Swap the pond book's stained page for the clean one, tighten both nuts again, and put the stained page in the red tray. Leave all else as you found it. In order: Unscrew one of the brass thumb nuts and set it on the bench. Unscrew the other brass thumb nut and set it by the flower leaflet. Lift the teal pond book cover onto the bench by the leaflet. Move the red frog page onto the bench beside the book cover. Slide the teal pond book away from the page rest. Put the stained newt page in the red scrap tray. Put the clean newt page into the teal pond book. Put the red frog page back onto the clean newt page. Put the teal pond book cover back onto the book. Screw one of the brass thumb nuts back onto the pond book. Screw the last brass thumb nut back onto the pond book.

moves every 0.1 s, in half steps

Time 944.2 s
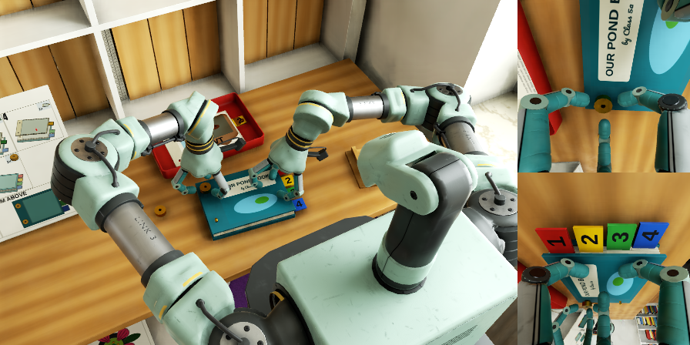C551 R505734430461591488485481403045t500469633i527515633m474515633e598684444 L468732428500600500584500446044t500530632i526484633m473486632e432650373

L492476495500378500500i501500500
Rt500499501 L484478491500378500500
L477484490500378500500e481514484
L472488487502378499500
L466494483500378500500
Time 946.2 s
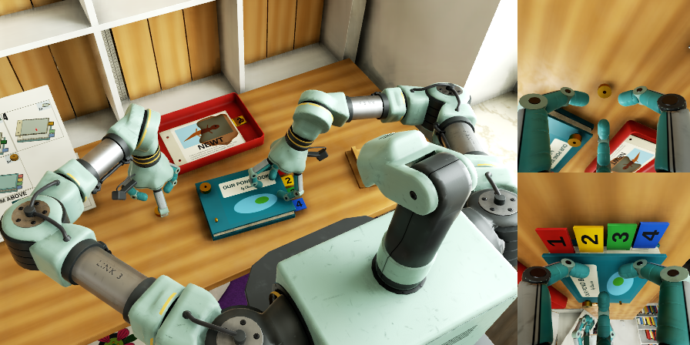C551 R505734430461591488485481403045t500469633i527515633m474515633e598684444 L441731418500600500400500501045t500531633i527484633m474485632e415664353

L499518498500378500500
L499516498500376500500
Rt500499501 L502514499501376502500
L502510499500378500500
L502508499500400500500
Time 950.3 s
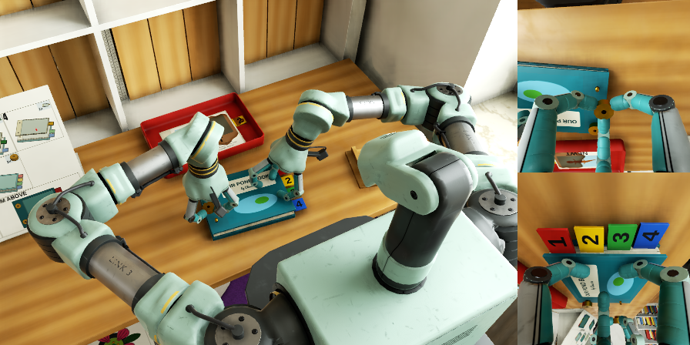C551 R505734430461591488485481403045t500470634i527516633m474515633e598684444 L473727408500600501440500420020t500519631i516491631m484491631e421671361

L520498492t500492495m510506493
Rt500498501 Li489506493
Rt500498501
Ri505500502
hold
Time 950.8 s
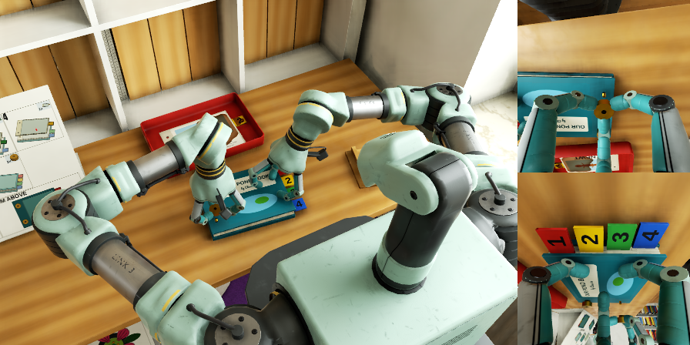C551 R505734430461591488486481403045t500469633i527515633m474515633e598684444 L475727407500600499436500423020t500518631i516491631m484491631e422671363

Rt500498501
L502500499
L500510500
Ri505500502 L500520500
L499526498
L499526498502500499500
L499520498
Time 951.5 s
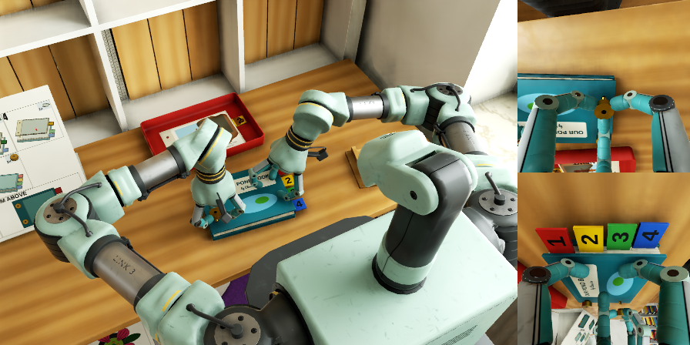C551 R505734430461591488486481403045t500469633i527515633m474515633e598684444 L475732407500600500436500423020t500518631i516491631m484491631e422674362

L500514500
L502508499
L502506499
L502506499
L501506497
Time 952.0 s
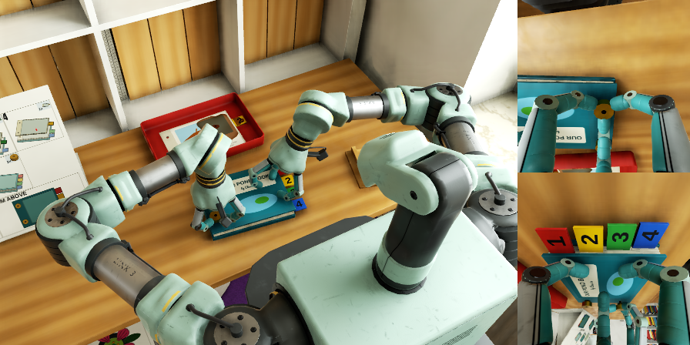C551 R505734430461591488486481403045t500469633i527515633m474515633e598684444 L475734407500600500436500423020t500518631i516491631m484491631e422676362

hold
L502502499501508502500
Ri505501502 L502502499501546502500i489508492m512506492
L500500500501590502500t500492495i488508492
L500500500500624500500t500491495i488508492m513506492
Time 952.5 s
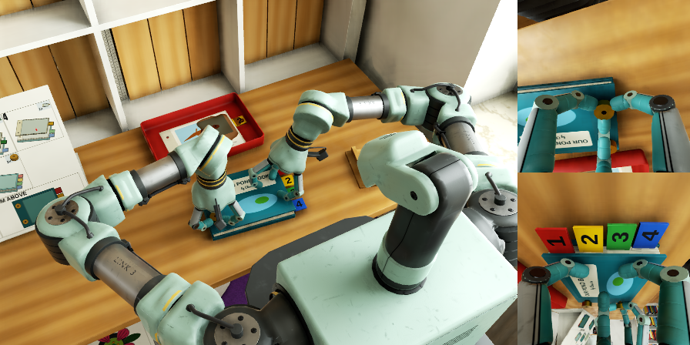C551 R505734430461591488486481403045t500469633i527515633m474515633e598684444 L475735407500600501421500439020t500519630i516491631m484492631e422675362

L500500500498636501500t500490494i486508490m514507490
L500500500498638501500i486509490
L500500500500638500500t500490494
L500500500500638500500m514507491
L500500500500638500500
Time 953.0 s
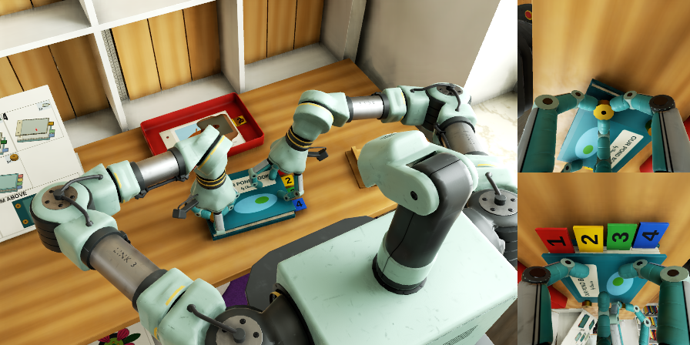C551 R505734430461591488486481403045t500469633i527515633m474515633e598684444 L475735407500600500407500536020t500518630i516491631m485491630e422666363

L502500499501636502500
L500500500500636500500
L500500500500636500500
L500500500500638500500e507464506
L502500499500638500500
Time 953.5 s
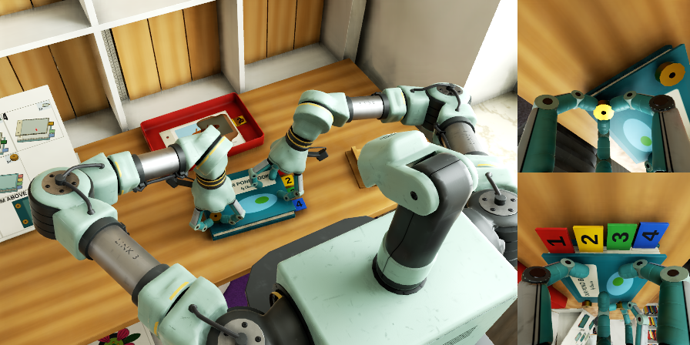C551 R505734430461591488486481403045t500469633i527515632m474515633e598684444 L475735407500600500483500598020t500518630i516491631m485491630e423658364

L502500499500638500500
L502500499500638500500
L500500500500636500500
L500500500500636500500
L500500500500638500500
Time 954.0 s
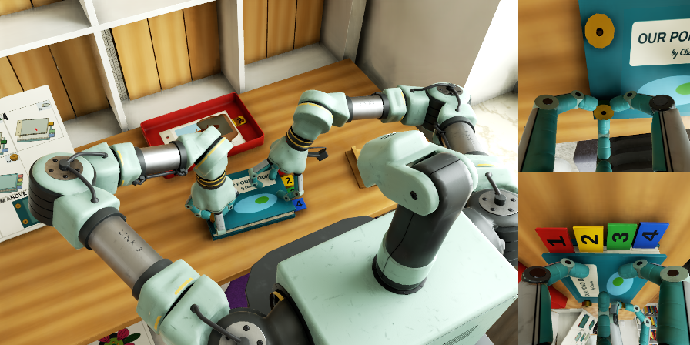C551 R505734430461591488485481403045t500469633i527515632m474515633e598684444 L475735407500600500576500565020t500518630i516491630m484491630e425651366

L502500499500638500500
L502500499501638502500
L502500499501636502500
L502500499500638500500
L502500499498638501500
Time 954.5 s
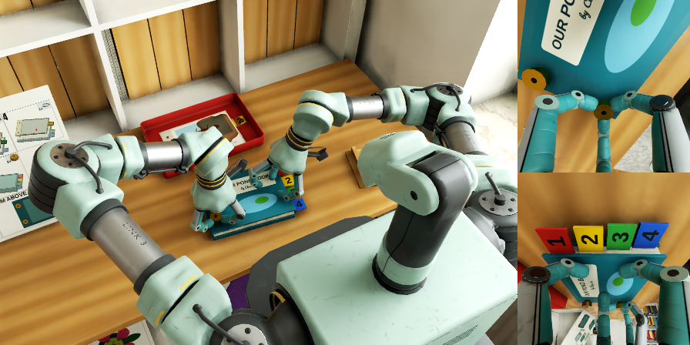C551 R505734430461591488485481403045t500469633i527515632m474515633e598684444 L475735407500600501595500468020t500518630i516491630m484491630e427646367

L500500500498638501500
L502500499500636500500
L499500498500636500500
L501500497500638500500
L501500497501630502500
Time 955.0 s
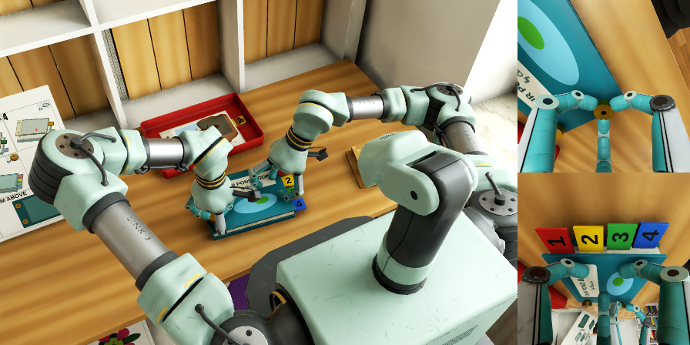C551 R505734430461591488486481403045t500469633i527515632m474515633e598684444 L475735407500600500532500405020t500518630i516491630m484491630e429641367

L502500499500592500500
L502500499500548500500
hold
Ri505502503
hold
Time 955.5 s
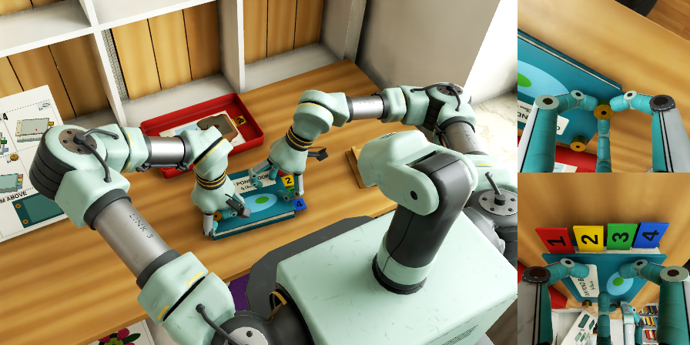C551 R505734430461591488486481403045t500469633i527515632m474515633e598684444 L475735407500600501480501402020t500518630i516492630m484491630e430640368

Lt500492496i489507492m511506493
L499500498500496500500t500497499i496503498m504502498
L499500498500488500500t500501500i501500500m499500500
L499500498500450500500t500502500i501499500m499499500
L502500499500406500500t500503500i502499500m498499500e499510503
L501500497500374500500t500503500i502498500m497499500
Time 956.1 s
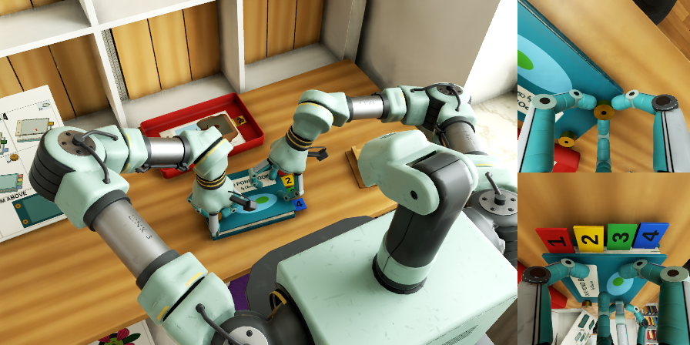C551 R505734430461591487486481403045t500469633i527516633m474515633e598684444 L475735408500600501514501401026t500521630i518490631m482490631e429640368

L502498499500362500500t500503500
L501496497500362500500i502499500m498499500
L499496498500362500500t500501501i502499501m498498501
L499498498500362500500t500501501i502498501
Ri506501503 L500498500502362499500t500501501m498499501
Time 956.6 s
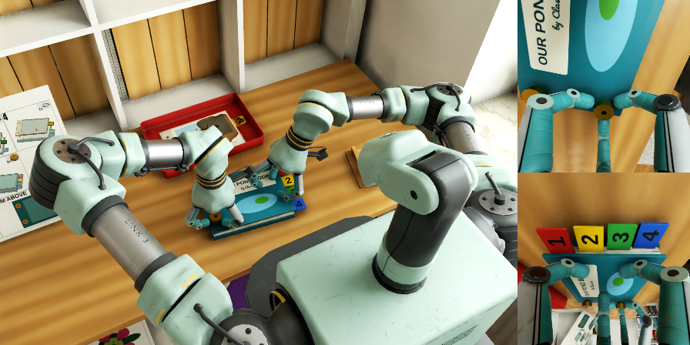C551 R505734430461591487486481403045t500469633i527516633m474515633e598684444 L475735408500600500592500462032t500524631i521488632m479488631e427644367

L502496499502362499500t500501501i501499501m499499501
L501496497502362499500t500501501
L501496497500362500500
L501498497500362500500
L502498499500362500500
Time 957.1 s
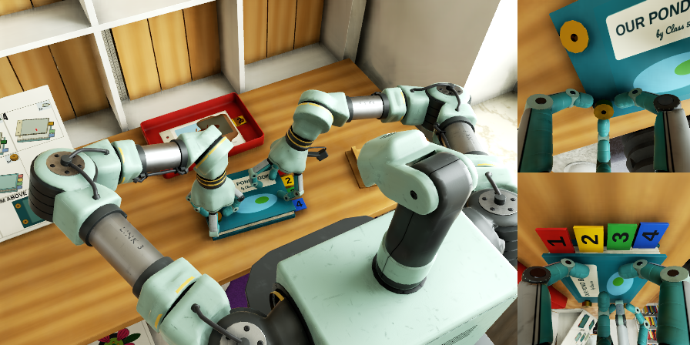C551 R505734430461591487486481403045t500469633i527516633m474515633e598684444 L475735407500600500586500552034t500525632i522488633m479487632e425650366

L502498499502364499500
L499498498502364499500
L499496498502364499500e494526496
L499496498500362500500
L502496499499362498500
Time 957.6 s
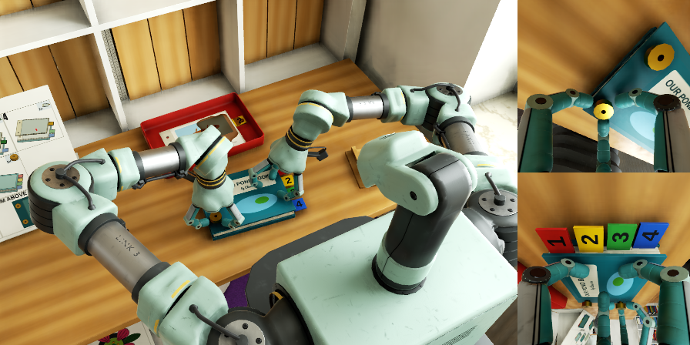C551 R505734430461591487486481403045t500469633i527516633m474515633e598684444 L475735407500600500489500599034t500525632i522488633m479487632e423656364

L502498499499362498500
L502498499500362500500
L501498497500362500500
L501496497500362500500
L501498497500362500500
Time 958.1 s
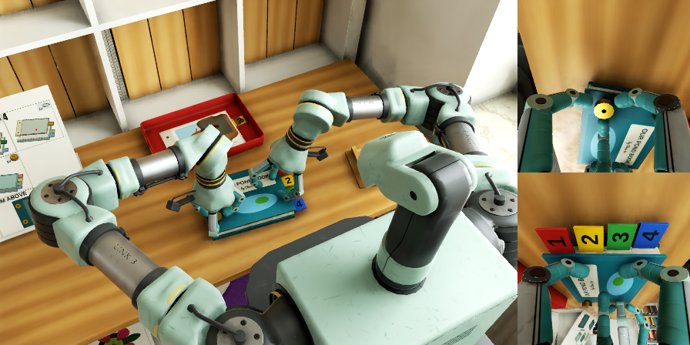C551 R505734430461591487486481403045t500469633i527516633m474515633e598684444 L475734407500600500409500541034t500525632i522488633m479487632e422664363

L500496500500364500500
L500498500500364500500
L500498500500362500500
L501498497500362500500
L501496497500370500500
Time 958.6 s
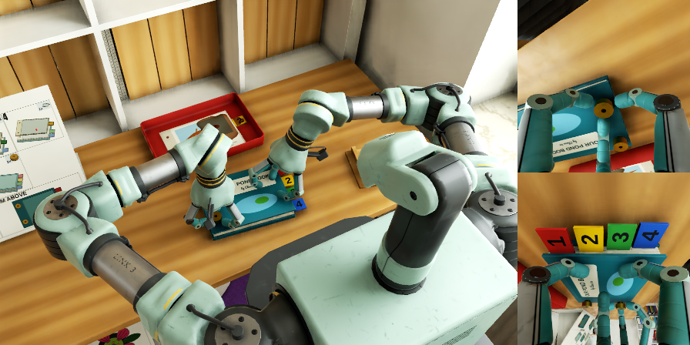C551 R505734430461591487486481403045t500469633i527516633m474515633e598684444 L475734408500600500413500451034t500525632i522488633m479487632e422672362

L501496497502410499500
L502498499500454500500
L500498500500486500500
L502498499500498500500
hold
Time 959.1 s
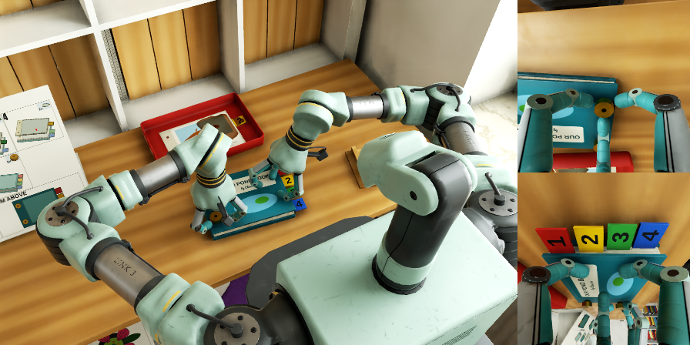C551 R505734430461591487486481403045t500469633i527516633m474515633e598684444 L475734407500600500439500420034t500525632i522488633m479487632e422676362

hold
L499498498500502500500t500495500i496502500m503502500
L499498498500504500500m504502500
L500498500500504500500t500495500i496502500m504503500
L502498499500512500500t500499500i499501500m501501500
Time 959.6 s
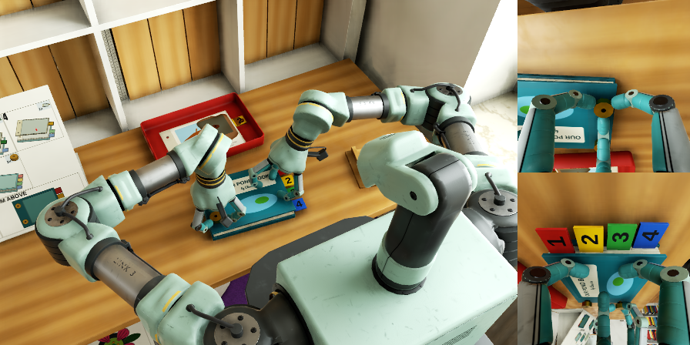C551 R505734430461591487486481403045t500469633i527516633m474515633e598684444 L475734407500600500438500422025t500520632i518489633m482489632e422676362

L502498499500550500500t500496497i492505495m507504496e499480503
L502498499500592500500t500487492i482511486m517510487
L500498500501624502500t500484489i479512482m521512483
L500496500501634502500i480511484
L499496498500638500500
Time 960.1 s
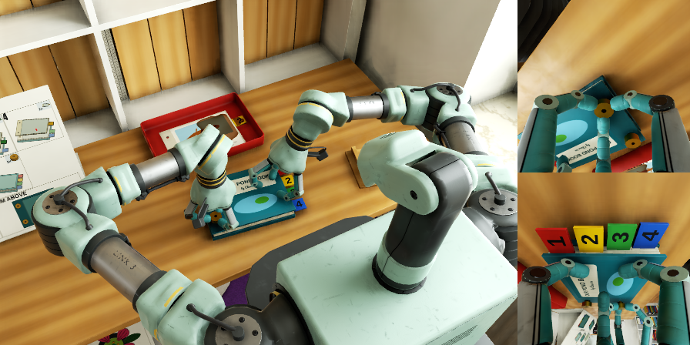C551 R505734430461591487486481403045t500469633i527516633m474515633e598684444 L475734407500600500401500484021t500519631i516491631m485491631e422670363

L501496497500638500500i479511483
L499496498500638500500t500487491i481511485m518511486
L502496499500638500500t500488492i483510487m516510487
L500496500500638500500t500489493i484509489m514509489
L500496500500638500500t500490494i485508490m513509490
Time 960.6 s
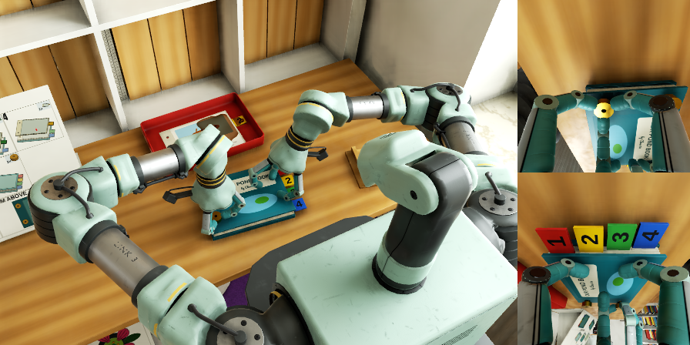C551 R505734430461591487485481403045t500469633i527516633m474515633e598684444 L475734407500600500437500577021t500519631i516491631m484491631e422662364

L500496500501638502500t500491495i486507491m512508491
L502498499501638502500t500492495
L502498499501638502500i488507492m511507492
L502498499500636500500
L500498500500636500500t500493496i488506493m510507493
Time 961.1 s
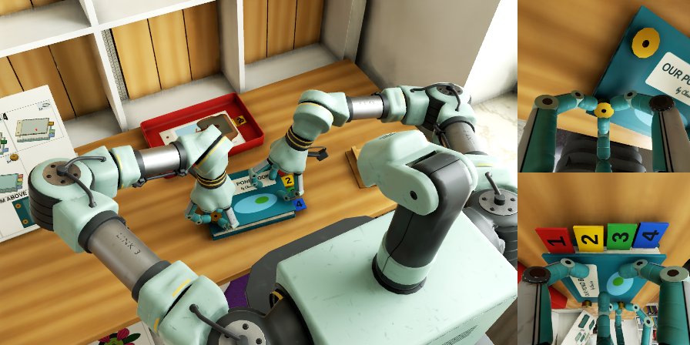C551 R505734430461591487485481403045t500469633i527515633m474515633e598684444 L475735407500600500524500597021t500519631i516491631m484491631e424655365

L500498500500638500500
L502498499500638500500i489506493
L502498499500638500500e514470509
Ri506501502 L502498499500638500500
L502498499500638500500
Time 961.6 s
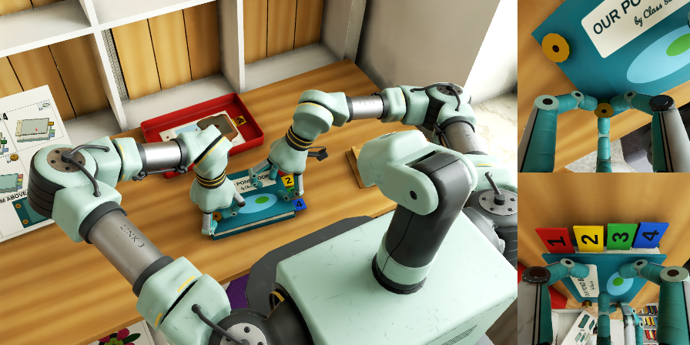C551 R505734430461591487485481403045t500469633i527515633m474515633e598684444 L475735408500600500598500519021t500519631i516491631m484491631e426648366

L501498497500638500500
L501498497501638502500
L501498497501638502500
L501498497501638502500
L501498497498636501500
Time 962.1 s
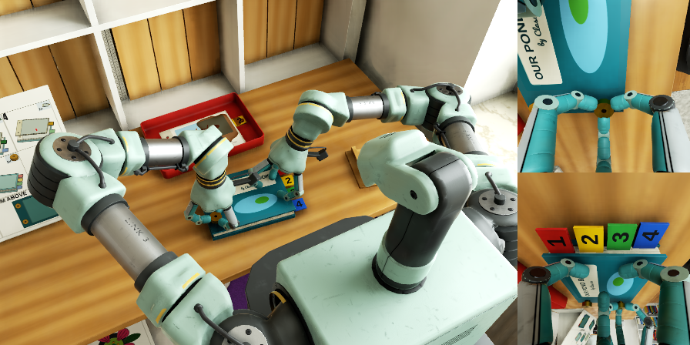C551 R505734430461591488485481403045t500469633i527516632m474515633e598684444 L475735408500600501566501425021t500519631i516491631m484491631e428643367

L501498497498636501500
L501498497498636501500
L501498497500630500500
L499498498500592500500
L499498498500548500500
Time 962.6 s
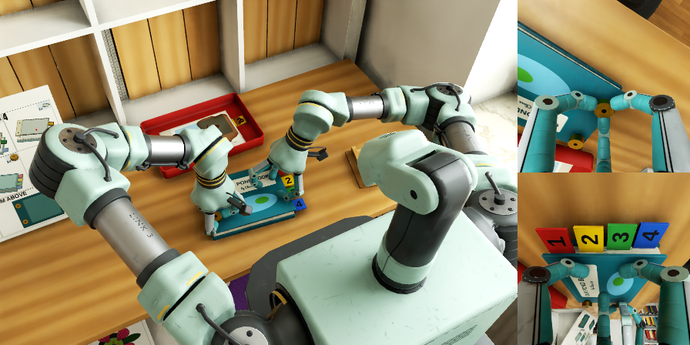C551 R505734430461591488485481403045t500469633i527516632m474515633e598684444 L475735407500600500486500401021t500519631i516491631m484491631e430639368

Ri506501503
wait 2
L499498498500498500500t500496498i495503497m505504497
L499498498500490500500t500500499i499500500m501500500
Ri506500503 L499498498500450500500t500502500i501499500m499499500
L501498497500408500500t500503500i502499500m498499500
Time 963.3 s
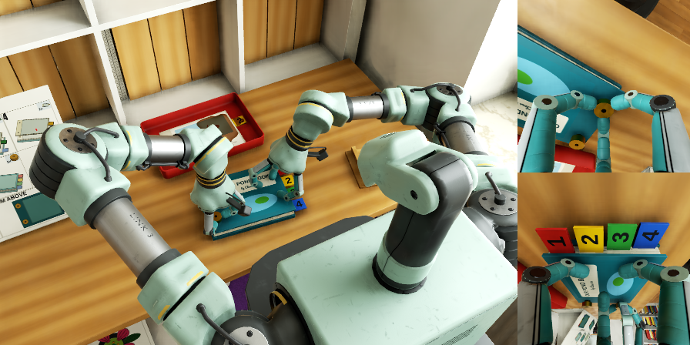C551 R505734430461591488485481403045t500469633i527516632m474515633e598684444 L475735407500600500488500401023t500520631i517490632m483490632e430639368

L502498499500374500500t500504500i503498500m496499500
L502498499502366499500m496499500
L500498500502362499500
L499498498502362499500t500502500i502499500m498499500e492518497
L501498497500362500500t500501501m499499501
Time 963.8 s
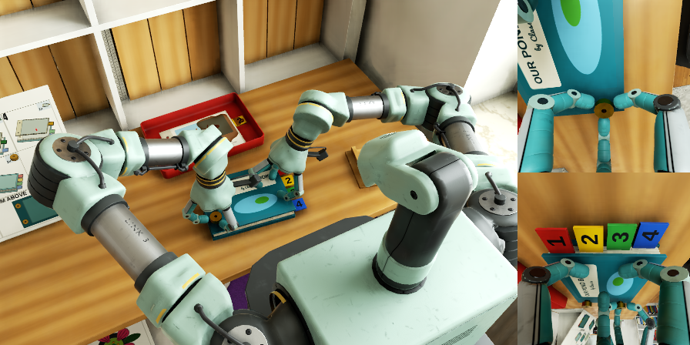C551 R505734430461591487485481403045t500469633i527515633m474515633e598684444 L475735408500600500576500435031t500524631i520488632m479488632e427643367

Ri506501503 L501498497500362500500t500501501
Rt500499501 L502498499500364500500i501499501
L500498500500362500500
L500498500500362500500
L499498498500362500500
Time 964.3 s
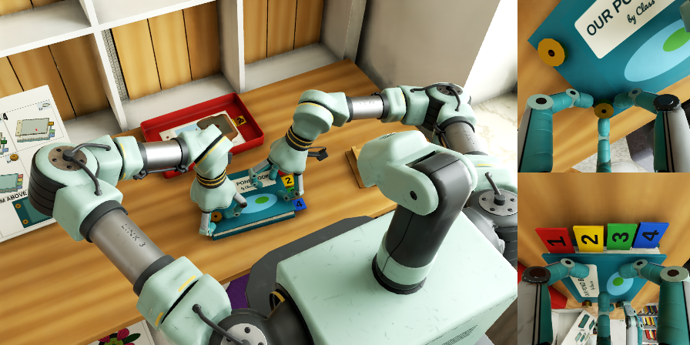C551 R505734430461591487485481403045t500469633i527515633m474515633e598684444 L475735408500600500595500532034t500525632i521487633m478488633e426648366

L501498497502362499500
L501498497502364499500
L502498499502364499500
L502498499500362500500
L501498497500362500500
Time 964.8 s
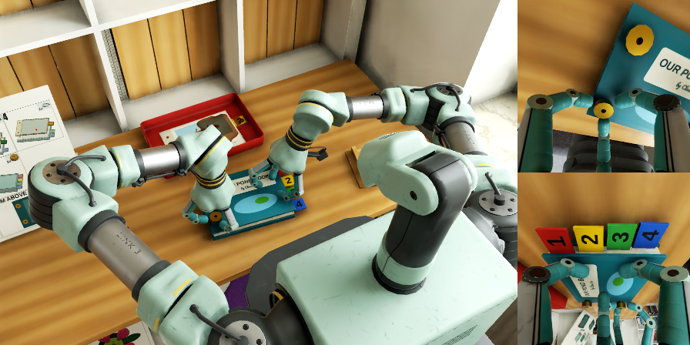C551 R505734430461591487485481403045t500469633i527515633m474515633e598684444 L475735408500600501521499598034t500525632i521487633m478488633e423654365

L501498497500362500500
L501498497500362500500
L502498499500362500500e497530499
L500498500500362500500
L500498500500364500500
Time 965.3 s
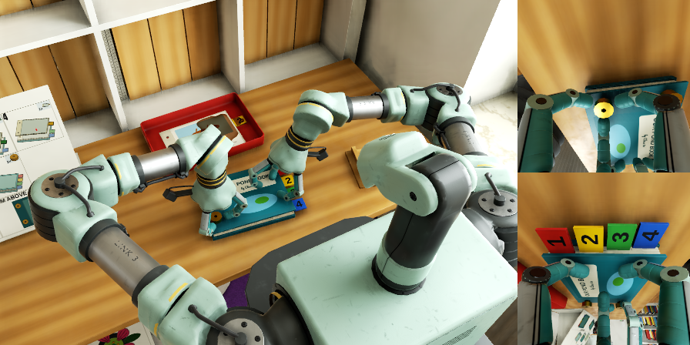C551 R505734430461591487485481403045t500469633i527516633m474515633e598684444 L475735407500600500426500568034t500525632i521487633m478488633e422661364

L500498500502364499500
L501498497502362499500
L501498497502362499500
L501498497499362498500
L500498500499364498500
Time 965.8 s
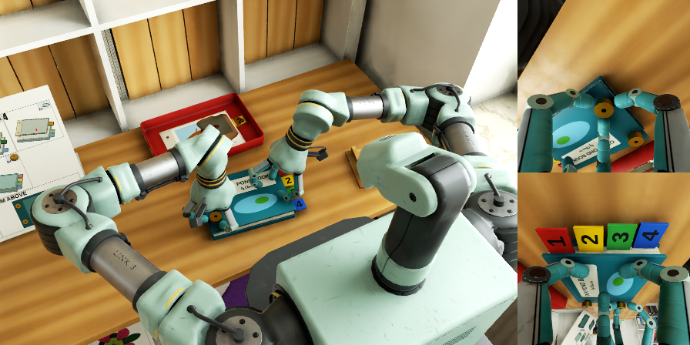C551 R505734430461591487485481403045t500469633i527516633m474515633e598684444 L475734407500600501404500471034t500525632i521487633m478488633e422670363

L500498500499370498500
L502498499500408500500
L501498497
hold
hold
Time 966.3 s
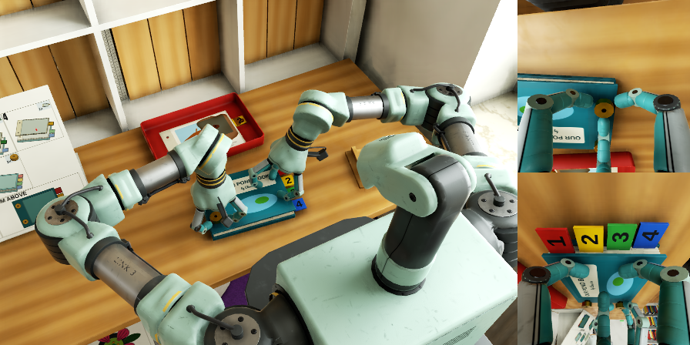C551 R505734430461591487485481403045t500469633i527516633m474515633e598684444 L475734407500600500438500421034t500525632i521487633m478488633e422675362

hold
Lt500495500i496503500m504502500
L502498499500504500500
Lt500495500i495503500m504502500
L502498499500512500500t500501500i499501499m501500499
L500498500500548500500t500495497i492505495m508505495
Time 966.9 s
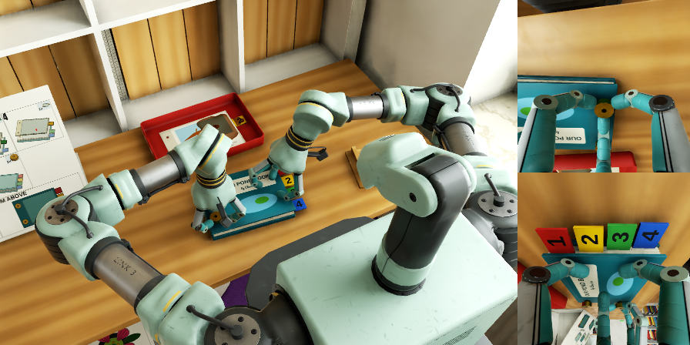C551 R505734430461591487485481403045t500469633i527516633m474515633e598684444 L475734407500600500437500422025t500520633i517490633m482490633e422675362

L500498500500592500500t500487491i482510485m518511486
L499498498501626502500t500480486i475515476m526515477
L499498498501636502500t500482487i476514478m524513479
L501496497500638500500t500484489i478512481m521513482e503452507
L501496497500638500500t500486491i480510484m518512485
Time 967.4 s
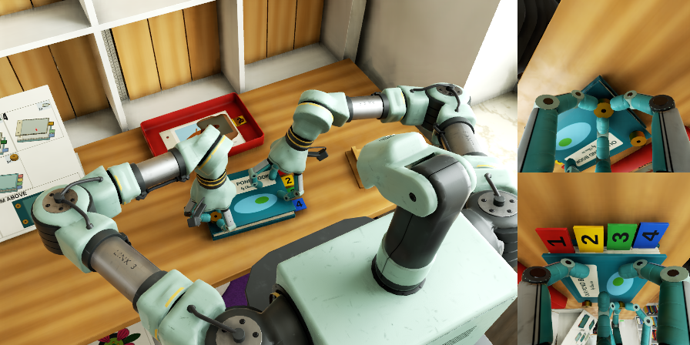C551 R505734430461591487485480403045t500469633i527516633m474515633e598684444 L475735408499600501400500496020t500519631i516492631m485490631e422668363

L501496497500638500500t500488493i482509487m515511488
L499496498500638500500t500490494i484508489m513510490
L499496498498636501500t500491495i486507491m512509492
L499496498498636501500t500492495i488506491m511508492
L500496500498636501500t500493496i489506492m510507493
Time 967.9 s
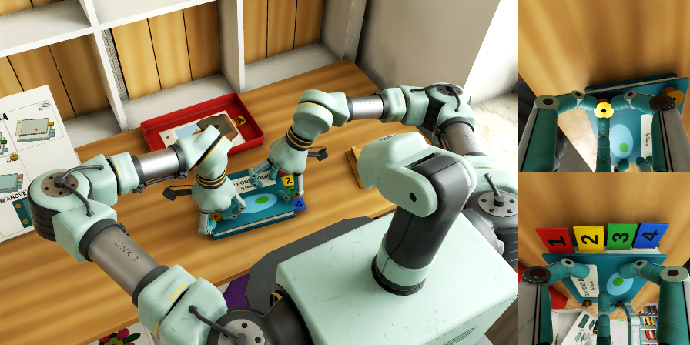C551 R505734430461591487485481403045t500469633i527516633m474515633e598684444 L475735407500600500437500578021t500519631i516491632m485491631e422659364

Ri507500503 L500498500500638500500t500494496i490505493m509506494
L500498500501638502500
L500498500501638502500m508506494
L502498499501638502500m509506494
L502498499500638500500
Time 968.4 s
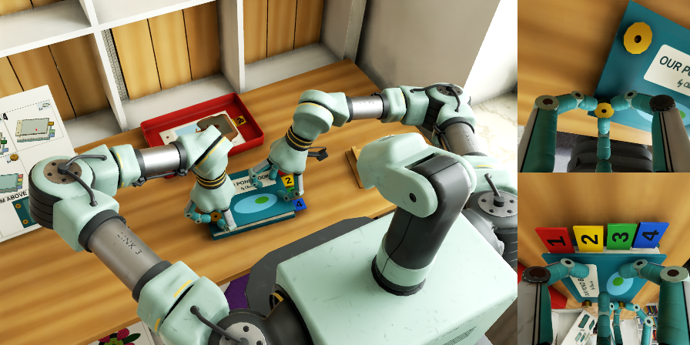C551 R505734430461591487485481403045t500469633i527515633m474515633e598684444 L475735407500600500535500594021t500519631i515491632m484491631e424653365

L502498499500638500500t500493496i489507492m511506493
L502496499500638500500
L502498499501638502500
Ri506501503 L502498499501638502500e514470509
L502496499501638502500
